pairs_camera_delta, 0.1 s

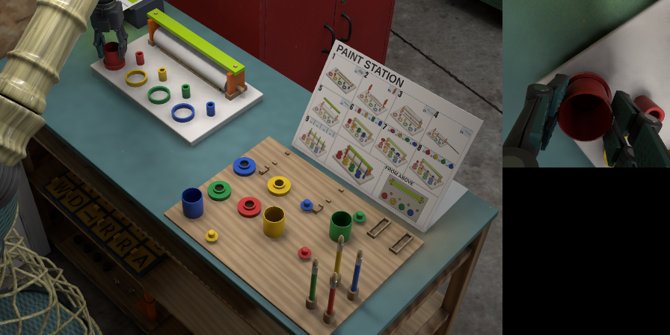R -393 -336 2122, 0 67 74, 100 7 -6, 47. Base. Camera 1407, 0 -68 -73

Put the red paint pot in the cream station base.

position x=+0 y=+1 z=+0 grip=+22 | base forward=+0 left=+0 turn_left=+0.0
